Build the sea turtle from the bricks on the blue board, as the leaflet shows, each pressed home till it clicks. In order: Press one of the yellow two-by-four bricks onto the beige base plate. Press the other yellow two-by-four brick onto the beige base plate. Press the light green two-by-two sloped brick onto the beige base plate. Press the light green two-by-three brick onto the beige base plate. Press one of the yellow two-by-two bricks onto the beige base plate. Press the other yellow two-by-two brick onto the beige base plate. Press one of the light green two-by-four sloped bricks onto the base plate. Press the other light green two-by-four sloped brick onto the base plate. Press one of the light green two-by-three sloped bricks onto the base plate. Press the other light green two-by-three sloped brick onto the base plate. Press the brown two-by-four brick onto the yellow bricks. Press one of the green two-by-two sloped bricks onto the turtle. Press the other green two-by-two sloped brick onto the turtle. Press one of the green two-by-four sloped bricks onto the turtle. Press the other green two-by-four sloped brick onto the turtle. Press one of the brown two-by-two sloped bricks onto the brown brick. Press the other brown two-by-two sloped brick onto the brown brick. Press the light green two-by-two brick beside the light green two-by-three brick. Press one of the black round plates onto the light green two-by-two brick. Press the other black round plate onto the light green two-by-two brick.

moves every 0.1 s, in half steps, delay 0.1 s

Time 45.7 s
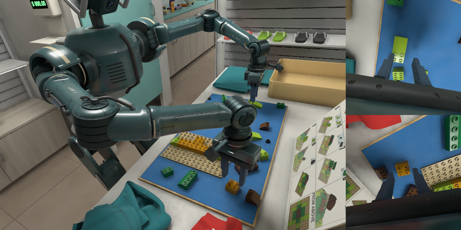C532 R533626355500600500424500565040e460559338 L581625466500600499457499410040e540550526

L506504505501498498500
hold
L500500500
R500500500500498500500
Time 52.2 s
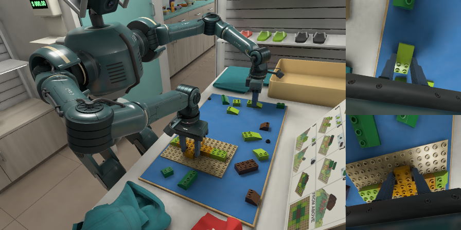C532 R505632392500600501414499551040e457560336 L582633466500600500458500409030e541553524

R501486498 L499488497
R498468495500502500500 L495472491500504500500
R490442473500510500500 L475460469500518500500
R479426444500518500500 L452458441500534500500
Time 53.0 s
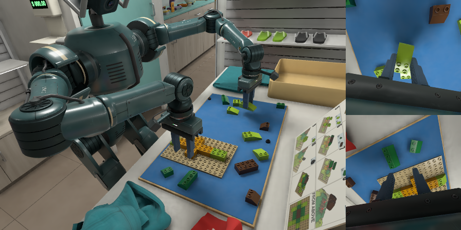C532 R498614368500600501427500568040e436552325 L565624445500600501424501435030e544549514

R458470375499528502500 L418498396500558500500e512492415
R460470376499528502500 L420498397500558500500e508496411
R461472379500528500500 L420498397499560502500e503500407
R463474384500526500500 L419500399499560502500e497502402
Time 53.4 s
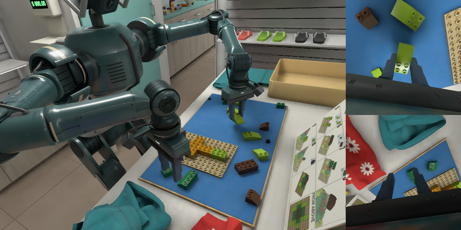C532 R489608342500600501442499582040e417551321 L547624423500600501404501473030e545548495

R471482410497518501500 L419498399500558500500
R481494441497510501500 L419500399500558500500
R492500470 L419500399500558500500
R498502490500502500500 L419500399500558500500
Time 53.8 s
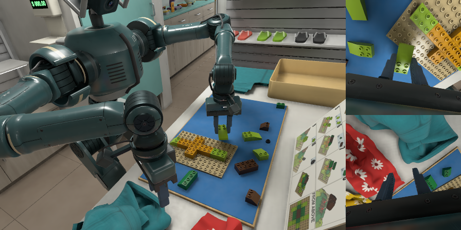C532 R485606328500600500450500587040e410551321 L530623402501600501401500515030e542549473

L422500402500554500500
R502500501 L427502409499550502500
L444508430497536501500
L465514455498520499500
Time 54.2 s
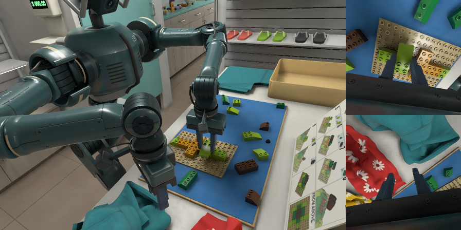C532 R485606328500600500451500587040e410551320 L515624384500600501412500548030e533553454

L485512480498508499500
hold
hold
hold
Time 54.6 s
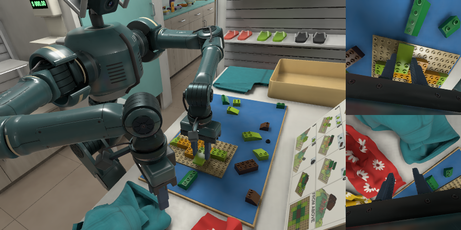C532 R485606328500600500451500587040e410551320 L513626381501600500414500552030e531554452

hold
L501502503
L500504504501502503500
L500510504
L501514503
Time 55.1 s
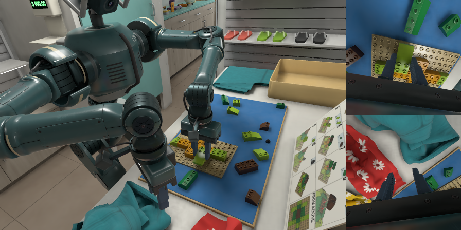C532 R485606328500600500451500587040e410551320 L513627382499600501415499552030e532555452

L502516501
L502514501
L500510500
L500506500
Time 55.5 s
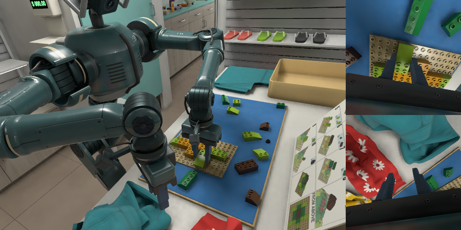C532 R485606328500600500451500587040e410551320 L514629382500600501415499552030e532556452

L500506500
L500508500
L500512500
L500520500
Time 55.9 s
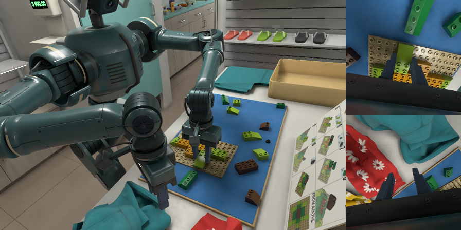C532 R485606328500600500451500587040e410551321 L514630382500600501415499552030e532557452

L500526500500500500500
L500532500
R501502498
hold
L500514500
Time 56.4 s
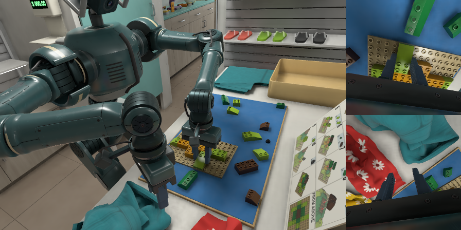C532 R485606328500600500451500587040e410551320 L514631382500600500414500552030e532557452

L500504500
L500502500
hold
hold
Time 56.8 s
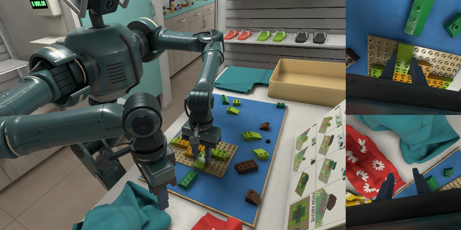C532 R485606328500600500451500587040e410552320 L514631382500600500414500552030e532557452

hold
L500502500500500500510
L500502500500500500509
hold
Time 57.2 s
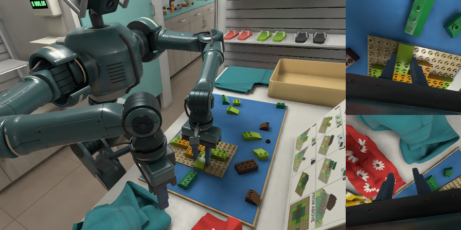C532 R485606328500600500451500587040e410551320 L514631382500600500414500552039e532557452

hold
L500496500
L502480501
L507462503500504500500
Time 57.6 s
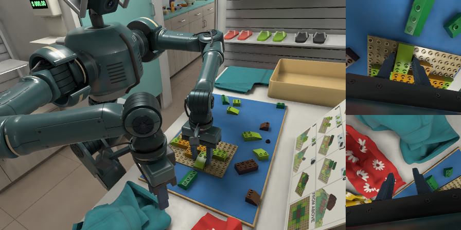C532 R485606328500600500451500587040e410551320 L514630382500600500414500552039e532556452

L535450520500522500500
L568450540500542500500
L597470558500556500500
L610496566500564500500
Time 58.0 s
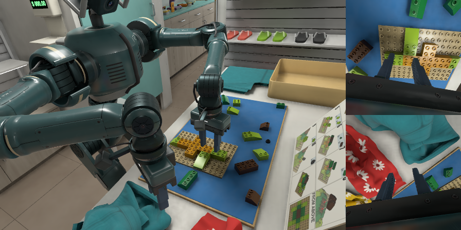C532 R485606328500600500451500587040e410551321 L526621389500600500431500572039e537552462

L618510570500568500500e532504574
L618512570500568500500
L614510568501566498500
L606512562501562498500
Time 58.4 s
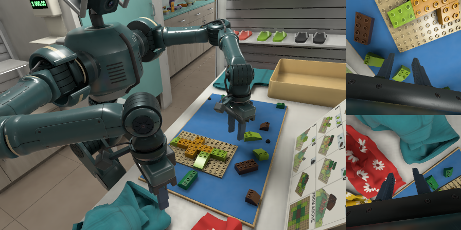C532 R485606328500600500451500587040e410551321 L550623403500600500472500596039e543553477

L578512545500544500500
L548514529500524500500
L523508513501510498500
L509504504501504498500
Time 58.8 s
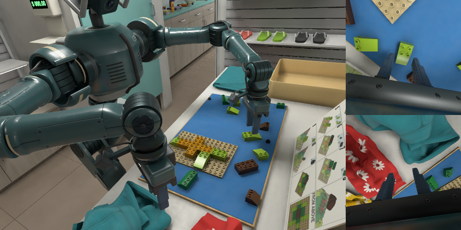C532 R485606328500600500451500587040e410551321 L562625411500600500493500600039e544556482

L500500500
hold
L498502499
L498510499
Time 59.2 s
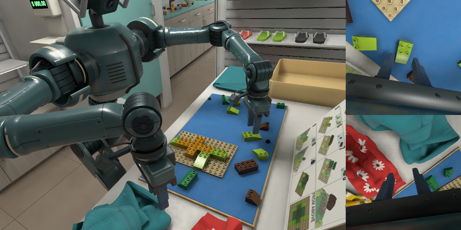C532 R485606328500600500451500587040e410551320 L562625411500600500494500600039e544556482

L498520499
L500528500
L500530500
L500526500500502500500
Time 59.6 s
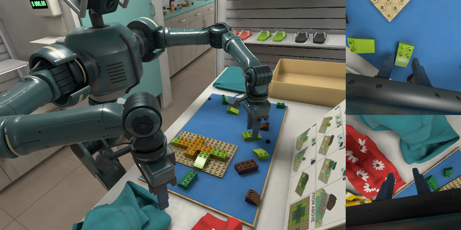C532 R485606328500600500451500587040e410551321 L562630410500600500494500600039e544558481

L500518500
hold
L500502500
hold
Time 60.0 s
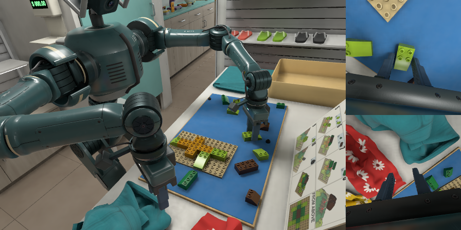C532 R485606328500600500451500587040e410551321 L562633410500600500495500600039e544559481

hold
L500500500500500500461
hold
hold
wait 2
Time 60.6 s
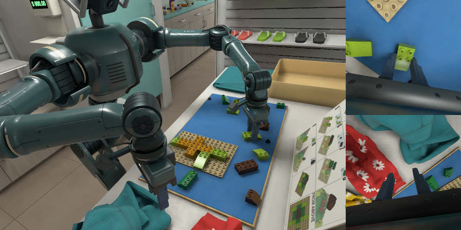C532 R485606328500600500451500587040e410551321 L562633410500600500495500600030e544559481

hold
L498490499500498500500
L494474499
L474460495500482500500
L442456487499452502500
L413464480500430500500
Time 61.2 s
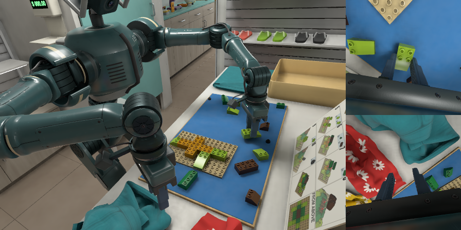C532 R485606328500600500451500587040e410551321 L558627410500600500485500599030e544555482

L396478477500418500500e495472482
L393492475500414500500e493478477
L396498477499416502500e491484467
L414504482501432503500
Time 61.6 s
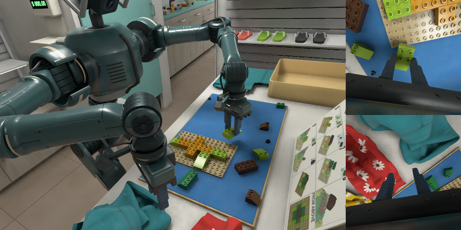C532 R485606328500600500451500587040e410551321 L537623405501600500433501574030e543551477

L440510486501454503500
L467512491499476502500
hold
L497502501500498500500
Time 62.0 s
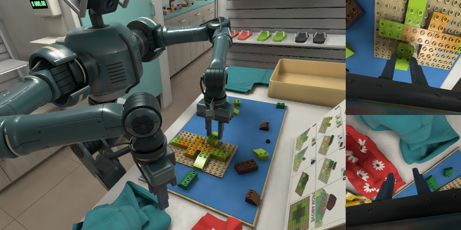C532 R485606328500600500451500587040e410551320 L526625402500600500415500552030e542551473

L500500500
hold
hold
hold
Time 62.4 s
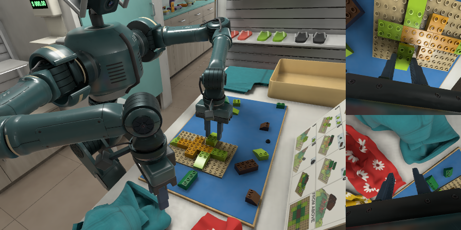C532 R485606328500600500451500587040e410551320 L526625402500600500414500552030e542551473

L500502500495500502500
L497504501490500502500
L497510501
L498516499497500501500
L499518497
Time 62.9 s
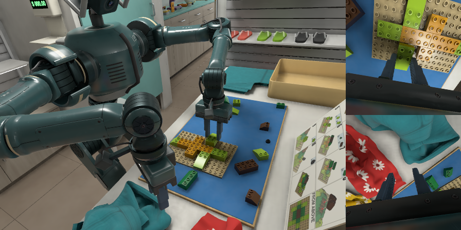C532 R485606328500600500451500587040e410551321 L526626403499600496414501552030e543553475

L501514498
L501508498
L500506500
L500506500
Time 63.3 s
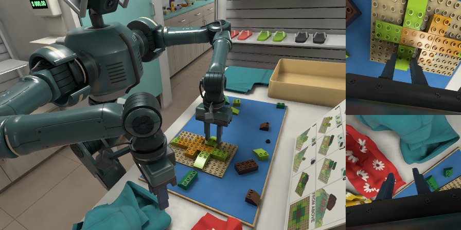C532 R485606328500600500451500587040e410551321 L526629402498600496414501552030e543554475

L500508500
L500514500
L500520500
L500526500
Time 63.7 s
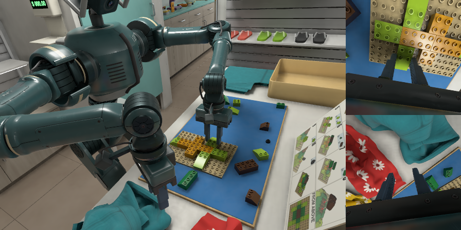C532 R485606328500600500451500587040e410551320 L526629402499600496414501552030e543554475

L500532500
L500528500
L500526500
L500514500
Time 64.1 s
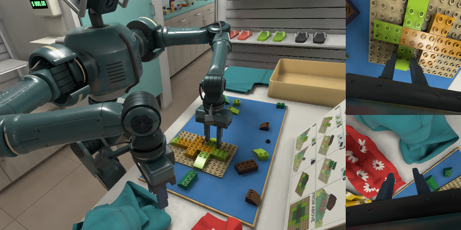C532 R485606328500600500451500587040e410551320 L526630402499600495414501552030e543555475

L500504500
L500502500
hold
hold
